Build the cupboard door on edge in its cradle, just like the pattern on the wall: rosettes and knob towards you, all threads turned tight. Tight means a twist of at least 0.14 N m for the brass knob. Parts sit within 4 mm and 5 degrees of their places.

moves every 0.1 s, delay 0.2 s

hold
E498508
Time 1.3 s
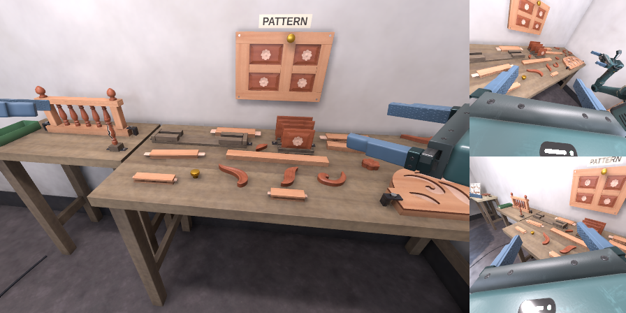C532 R555531327442512581579480559110e608595266 L416529340584517552555479419110e376572257 E502532

E495525
E492541
E492542
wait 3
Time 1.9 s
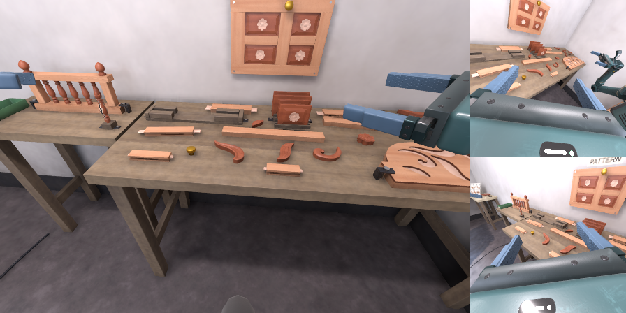C539 R552529329440512579577480561110e607592269 L413527338582517554557479420110e376569255 E501539

hold
hold
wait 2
R500498500 L500498500
R500493500e500493500 L500493500e500493500
R500485500e500485499 L500485500e500485500
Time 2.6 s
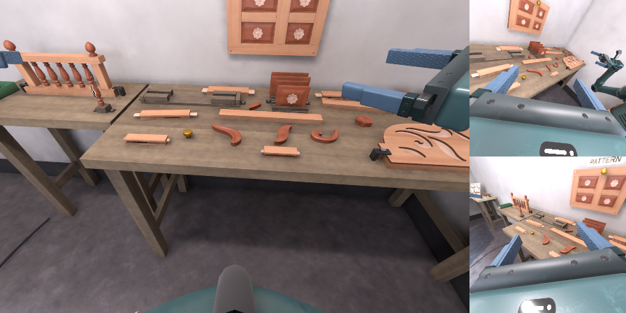C542 R551527330440512579576480561110e607591271 L412526338582517555558479421110e375568254 E500542

R500477500e500477501 L500477500e500478500
R500473500e502473504 L500473500e499474501
R500474500e502474503 L500474500e499475501
R500477500e501477501 L500477500e500477500
R500479500e499480499 L500480500e500479500
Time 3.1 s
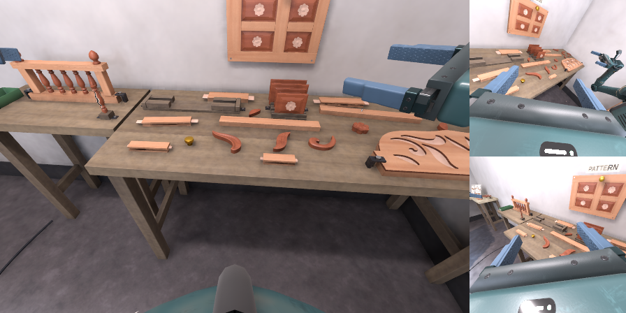C542 R551526330440512579576480561110e607590272 L412524338582517555558479421110e375567255 E500542

R500479500e499479500 L500479500e500478500
R500480500e499481498 L500480500e500480500
R500486500e498486494 L500486500e501484499
hold
L500499500
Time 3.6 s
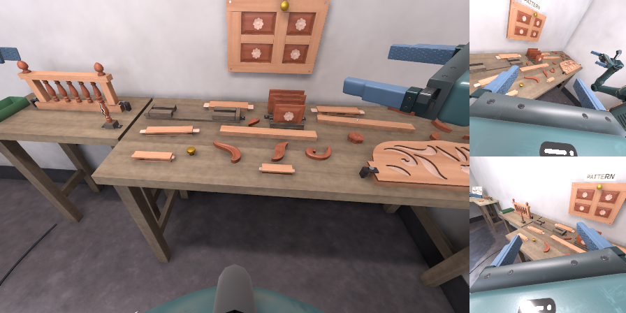C542 R551527330440512579576480561110e607591271 L412525338582518555558479421110e375568254 E500542

hold
hold
hold
B502500500
B509500498
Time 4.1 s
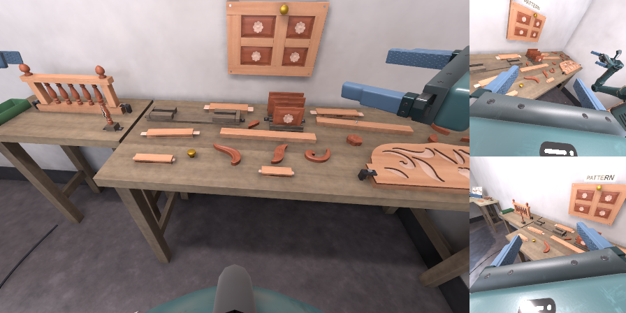C542 R551528330440512579576480561110e607591271 L412526338582517555558479421110e375568254 E500542

B522501496
B536501493
B549502492
B558502490
B564502489
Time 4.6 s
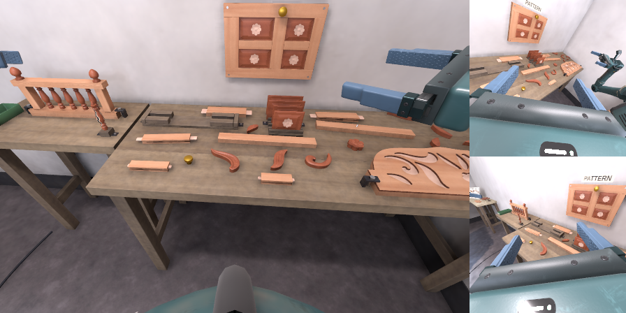C542 R551527330440512579576480561110e607591271 L412526338582517555558479421110e375568254 E500542

B565502488
B563502488
B558502489
B551501491
B540501493
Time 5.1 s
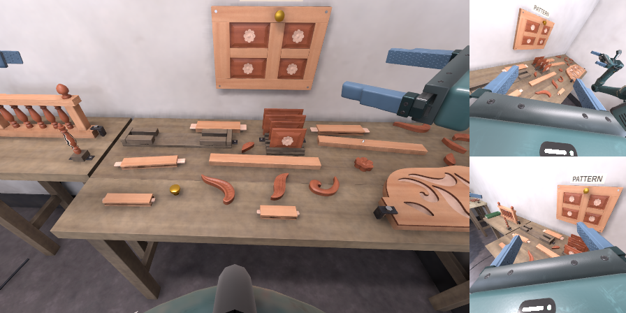C542 R551528330440512579576480561110e607591271 L412526338582518555558479421110e375568254 E500542

B527501495
B512501498
hold
hold
hold
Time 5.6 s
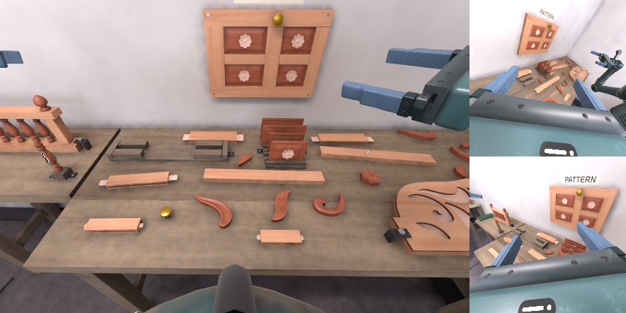C542 R551528330440512579576480562110e607591271 L412526338582517555558479421110e375568254 E500542

hold
hold
hold
L507506502500501502460
L515513504500503504460
L526522507500505507460
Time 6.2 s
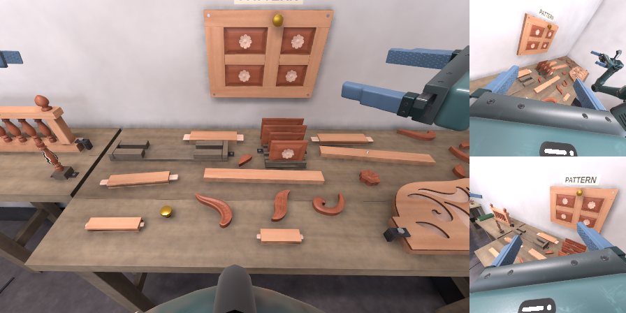C542 R551527330440512579576480561110e607591271 L412526338582518555558479421109e375568254 E500542

L534529509500506510466
L541534511500507511500
L544538512500508512500
L545539513499509513500
L545539512499509513500
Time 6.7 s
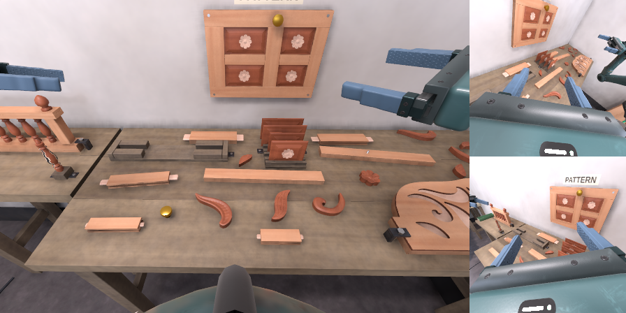C542 R551528330440512579576480561110e607591271 L428540343583530547552487416064e378570260 E500542

L545539512500509513500
L545540512500509513500
L544539513499509512500
L544539513499509512500
L544538512500510512500
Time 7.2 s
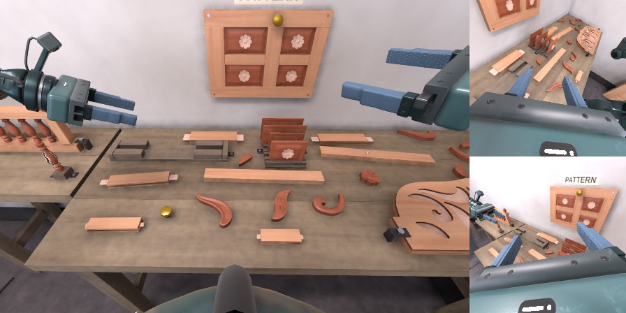C542 R551527330440512579576480561110e607591271 L452560350580550532539497408061e387574274 E500542

L544538512499510511500
L545538512499510511500
L544538513499510511500
L544538513499511511500
L543538513499511511500e543502525
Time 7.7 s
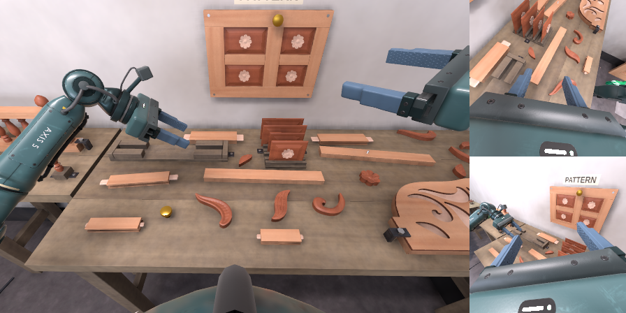C542 R551528330440512579576480561110e607591271 L475581356573567517522501402061e403576290 E500542

L543538512499511511500
L542538512499510510500
L537534510499508508500
L529531507499506506500
L520526504500503503500
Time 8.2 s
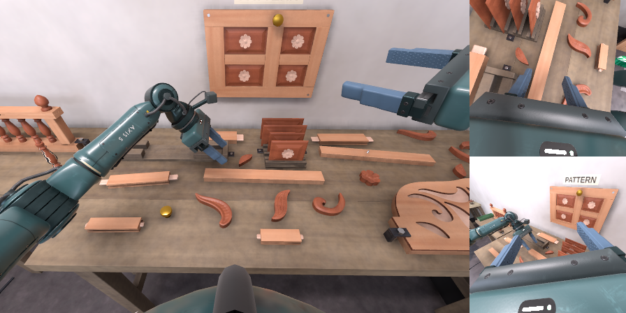C542 R551527330440512579576480561110e607591271 L497601363561579501502500400061e426575302 E500542

L512520502
L506512500
hold
hold
hold
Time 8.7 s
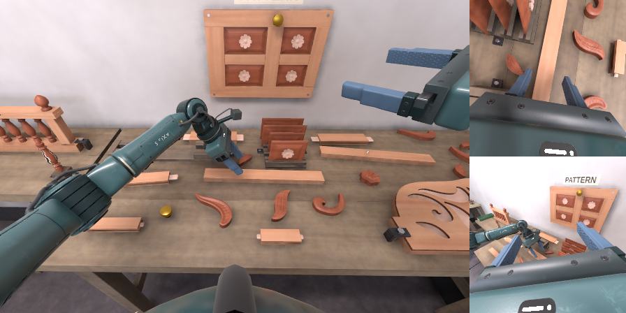C542 R551527330440512579576480561110e607591271 L505611365558582499498500400061e433576303 E500542

hold
L503508501
L508516501
L513522501
L514523501
L513521501
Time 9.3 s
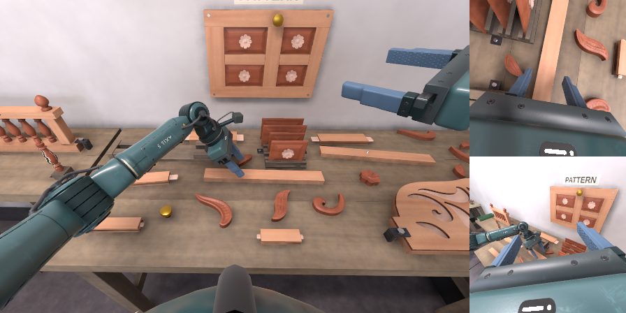C542 R551527330440512579576480561110e607591271 L508615365558582499498500400061e436577303 E500542

L511517500
L508510500
hold
hold
L500499500500500500460
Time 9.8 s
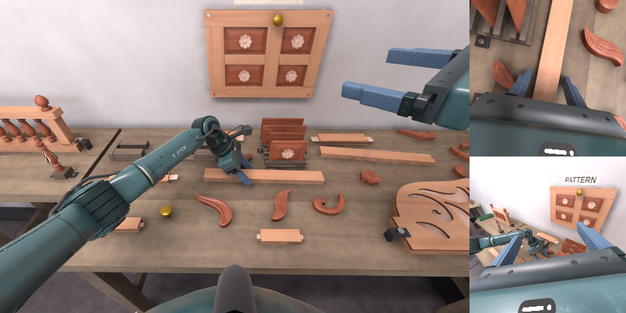C542 R551527330440512579576480561110e607591271 L513624365558582499498500400061e441579302 E500542

L500499500500500500460
L500500500500500500460
L500500500500500500460
L500500500500500500460
L500500500500500500490
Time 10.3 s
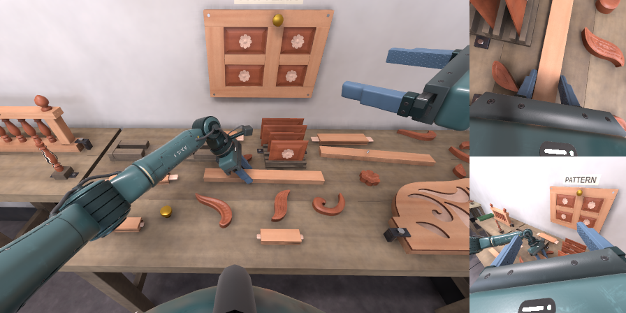C542 R551527330440512579576480561110e607591271 L513624365558582499498500400042e441579302 E500542

L500500500500500500490
L500500500500500500490
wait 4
L500491500
L500480500
L499468497
L498462492
L496459479e480499498
L494458465499500499500
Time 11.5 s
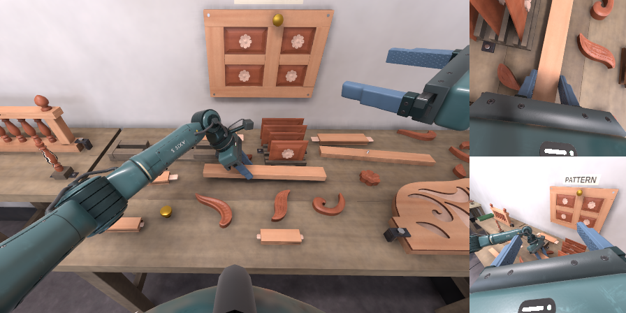C542 R551527330440512579576480561110e607591271 L513615364557582499498500400042e437576304 E500542

L492459456
L491459453
L492458452
L492459452
L492460454
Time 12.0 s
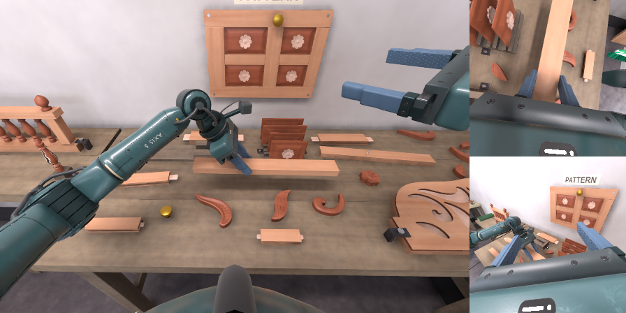C542 R551528330440512579576480562110e607591271 L509593345557582499499500400042e424576300 E500542

L492464458
L494471468
L497481478
L498490489
hold
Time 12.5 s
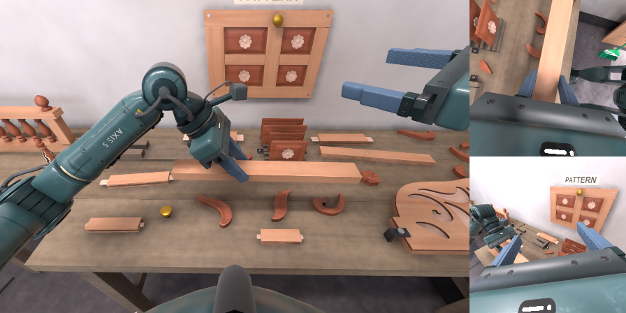C542 R551528330440512579576480562110e607591271 L506576325557582499498500400042e418572300 E500542

L500499500
hold
hold
hold
B501501504
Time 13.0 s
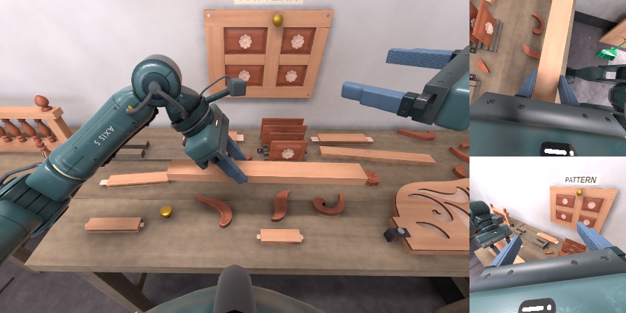C542 R551528330440512579576480561110e607591271 L506574323557582498498499400042e417572300 E500542

B507506515
B516513531
L498500502500499499500 B524519547
B530524560
L500500500 B534529568
Le503503500 B536531572
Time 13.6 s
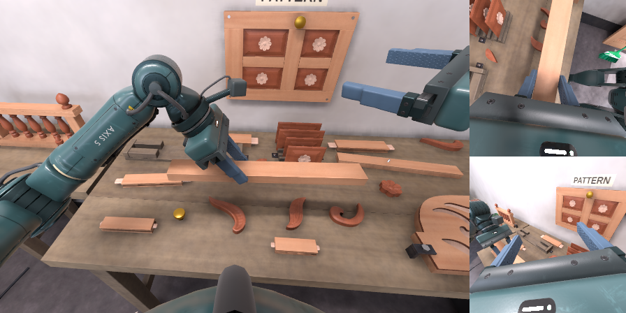C542 R551528330440512579576480562110e604591275 L506574323558582499499500400042e414572300 E500542

B536531573
B534528569
B530525560
L500499499 B524520548
B516513534
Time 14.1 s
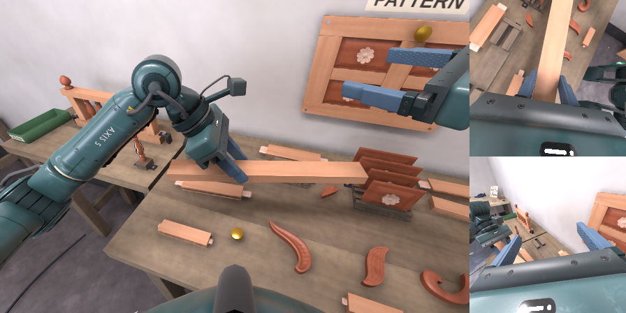C542 R551527330440512579576480562110e605591274 L506574323558582499499499400042e415573300 E500542

B508506517
hold
hold
hold
hold
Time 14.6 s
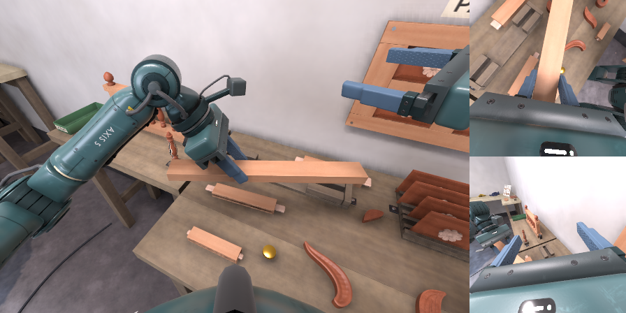C542 R551527330440512579576480561110e607591271 L506574323558582499499499400042e418573300 E500542

hold
hold
L501500503505503499500
R500501500499499500460 L502500506512506499500
R498508501496496500460 L503500510521511498500
R495517502492492501460 L504500514527514498500
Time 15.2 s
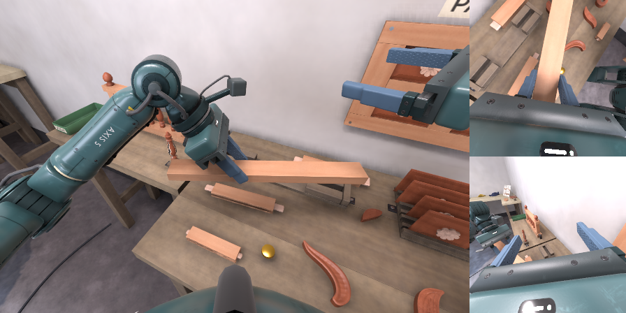C542 R551527330440512579576480562110e607591271 L506574324558581501496504400042e417573300 E500542

R492531503486486502460 L505500516531517499500
R490542504481481502460 L506500517534517500500
R488549504477477502461 L506500517535517501500
R487552504474476501500e494503503 L505499517535516503500
R488553503473476499500e494500510 L505499516534514504500
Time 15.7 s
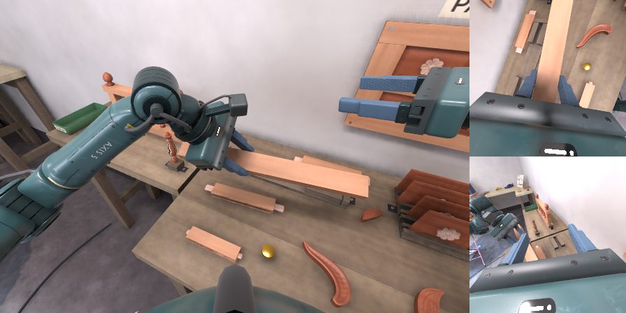C542 R548542332423527558560498580069e606594268 L508574331562574527471553420042e413574297 E500542

R489551503474477498500e494497514 L505498514532513505500
R488548503476480497500e492496516 L504499511525510504500
R486541502480483497500 L502498508517507503500
R484529501488490498500 L501499504508503501500
R484516500495496499500 L500499501503501500500
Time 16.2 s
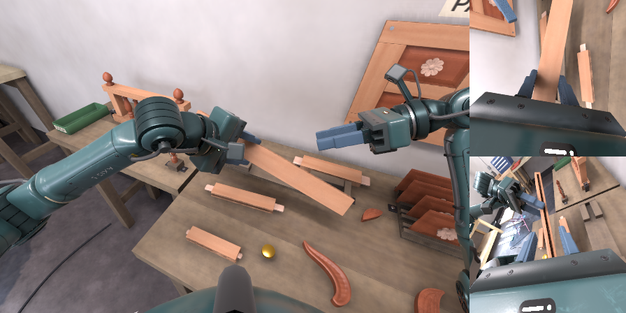C542 R541568333411544507526537589044e601593275 L511574339565559548452581466042e410574295 E500542

R489506499
hold
R500500501
hold
hold
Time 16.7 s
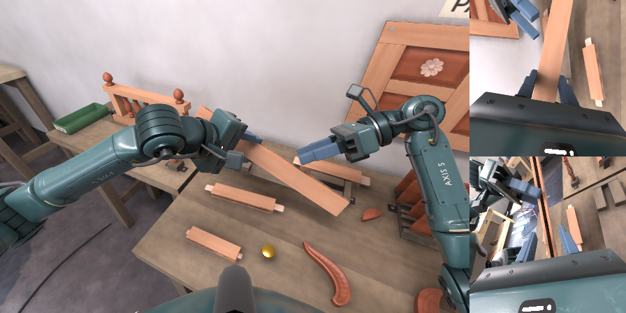C542 R536574333411546498520544588044e599594276 L511574339565557550450582471042e409575295 E500542

hold
R493502499501501500500
R486505499
R480508498501501500500
R479509499
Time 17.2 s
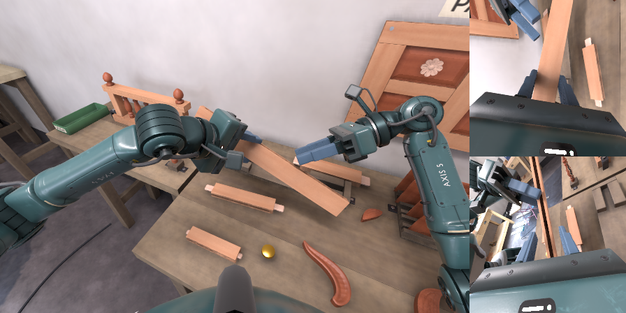C542 R533575333411546499521543588044e598595275 L511574339565557550450582471042e409575295 E500542

R481509499
R484507500
R490504500
hold
hold
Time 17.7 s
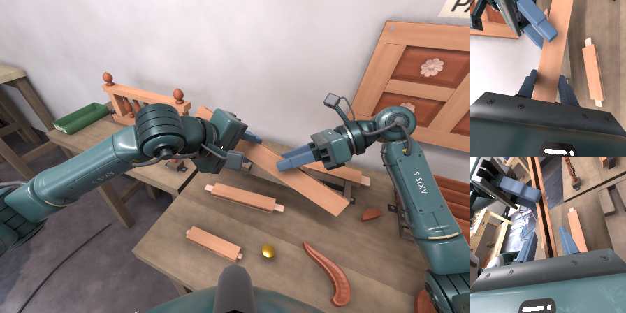C542 R524579333411546500522542588044e594598275 L511574339565557550450582471042e409575295 E500542

R501500500500500500460
R500500500500500500460
R500500500500500500460
R500500500500500500467
hold
hold
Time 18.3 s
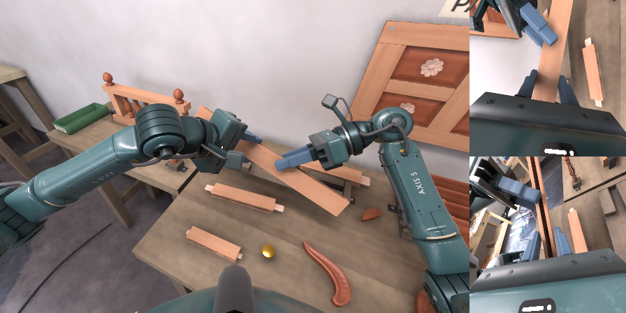C542 R524579333411546500522542588021e594598275 L511574339565557550450582471042e409575295 E500542

hold
hold
L500500500500500500520
hold
hold
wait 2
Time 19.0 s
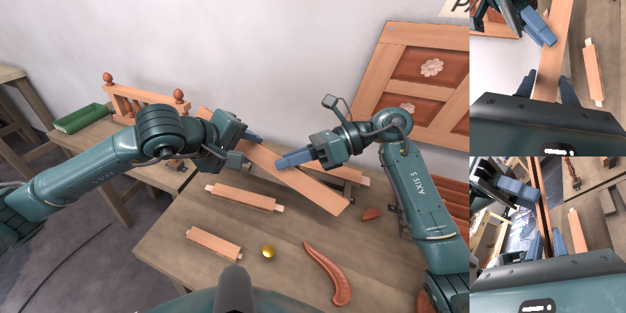C542 R524579333411546500522542588020e594598275 L511574339565557550450582471055e409575295 E500542

hold
L497497497
L491492493
L483486488
L477481484499499499500
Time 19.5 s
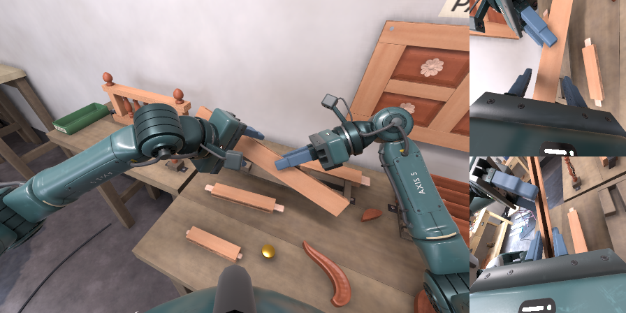C542 R524579333411546500522542588020e594598275 L509573338565557550450582471062e408574294 E500542

L472483485494495497500
L468490491487488493500
R502504504502501498500 L466498497480482489500
R505510511506502494500 L466503500476478486500
R511519521512504487500 L467505502474476485500
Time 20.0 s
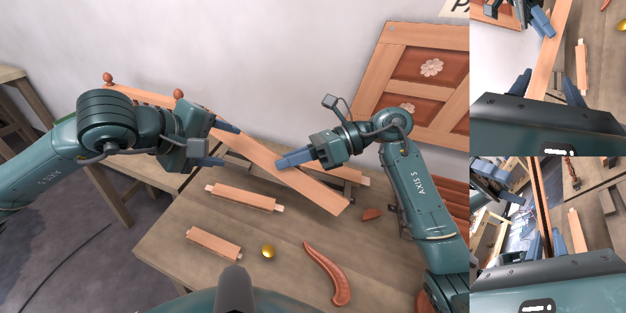C542 R525579334412547501523541588020e595597275 L494566332563559550464580451062e397571288 E500542

R517529532518507480500e506495502 L467506503474475485500
R521536539522508475500 L467506503475475485500
R523539543523507472500 L467506502476475485500
R524537542521506472500 L467505503476474486500
R521533537517505476500 L467505503476474486500
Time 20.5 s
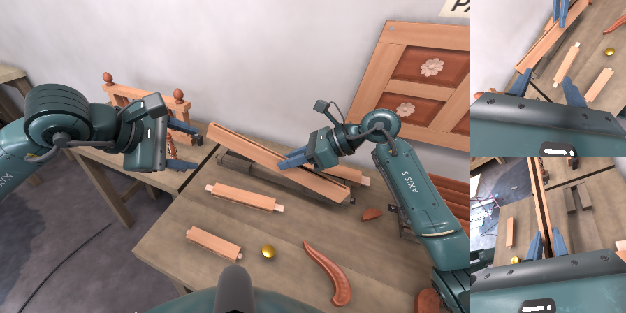C542 R533594350435570528540501592020e598594277 L477569333558565549514552416062e388572277 E500542

R517527529512504483500 L467506503476473486500
R511523520506502492500 L466506502477473485500
R506516511 L467505502478473486500
R502507504500500500500 L467505502478472486500
L467506502478472486500
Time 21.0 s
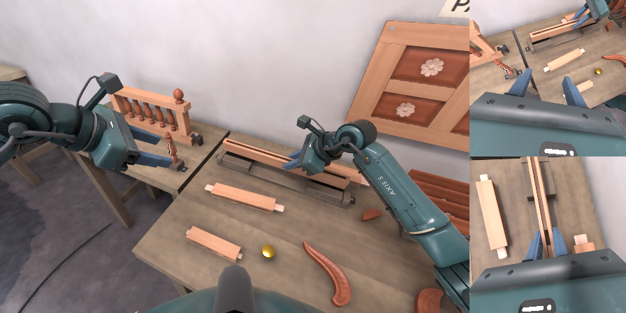C542 R540608364455578544541474587020e598593278 L460572334553570548562506422062e380570266 E500542

L466506502479471486500e491494482
L466506503479471487500
R500500500 L467506503479471487500
L468505502480471487500
L469505502482472488500
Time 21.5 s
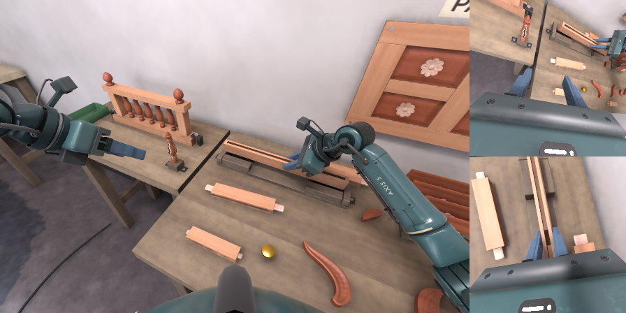C542 R540608364455578544541474587020e598593278 L442574335547575546588464469062e375566256 E500542

L473504502485476490500
L480503501488482493500
L488502500493489496500
L495501500497495498500
hold
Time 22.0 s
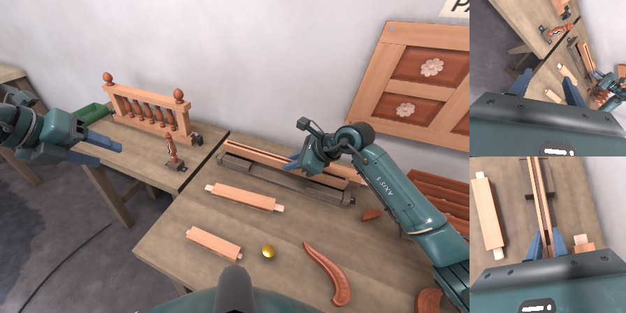C542 R540608364455578544541474587020e598593278 L430576336543579544584447513062e372561251 E500542

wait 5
R500499500
hold
hold
R500496500
R500495501501501500500
R500498501
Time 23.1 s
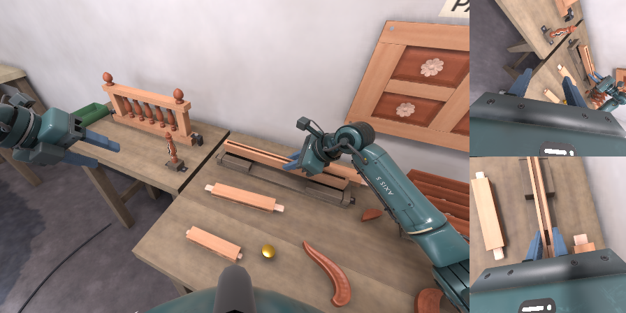C542 R540608364455578544541475587020e598593278 L430576336543579544583447514062e372561251 E500542

R500504500
R500507500
R500508500
R502505498
R504502496500500499500
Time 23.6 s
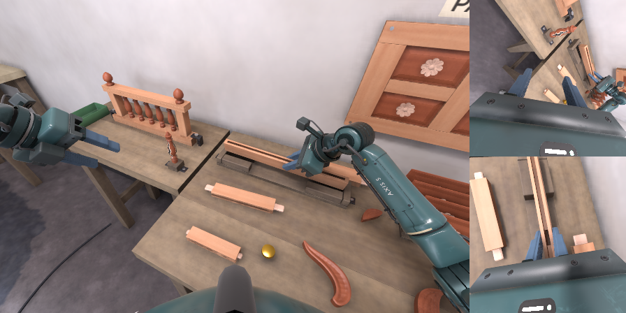C542 R540609364456578545542474587020e598594277 L430576336543579544583447514062e372561251 E500542

R504500497
R501502498499500498500
R500503498498500499500
R500502497497500500500
R500501497492500503500e494500505
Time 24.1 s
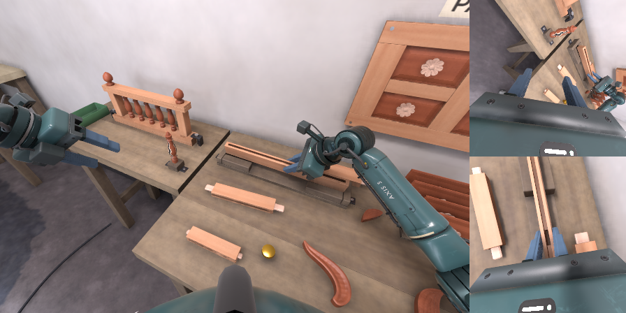C542 R541611363457579544541473587020e599594277 L430576336543579544583447514062e372561251 E500542

R500502498487500506500
R500503499487500506500
R500504498490500504500
R500505498492500504500
R500505498492500504500
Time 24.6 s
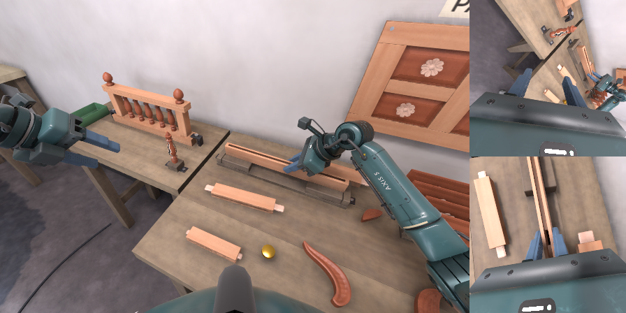C542 R541611364452581533543488590020e596593281 L430576336543579544583447514062e372561251 E500542

R500507499493500503500
R499508499
R499510499497500501500
R499510499
R499508499
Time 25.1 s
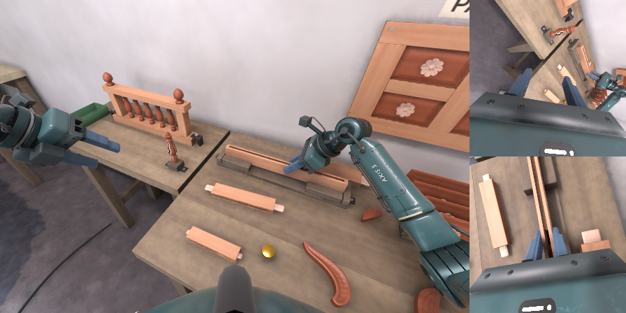C542 R541614365449582526543498590020e594592283 L430576336543579544583447514062e372561251 E500542

hold
hold
hold
hold
R500501499499500499516
hold
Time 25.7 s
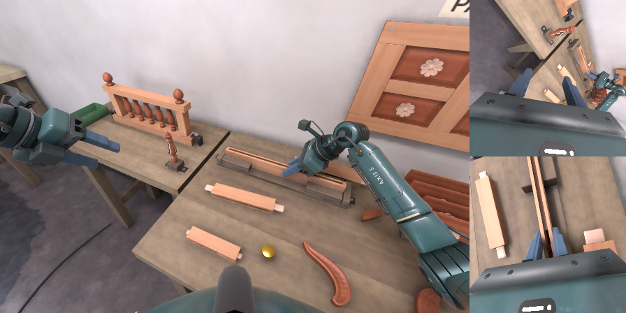C542 R541616365448582525543499590020e594592282 L430576336543579544583447514062e372561251 E500542

hold
R500499500500500500500
hold
R500500500
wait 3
R504492498
